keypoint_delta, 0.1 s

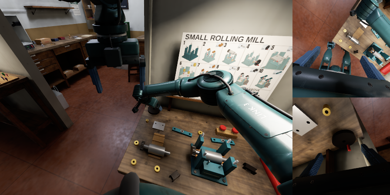R 42 466 515, 35 82 46, -81 1 59, 104. L -73 170 269, 0 100 0, 99 0 12, 110. Base. Camera 547, 0 61 79, 100 0 0

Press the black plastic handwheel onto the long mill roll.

R499514514498501502498499502 L500500500 B500500500
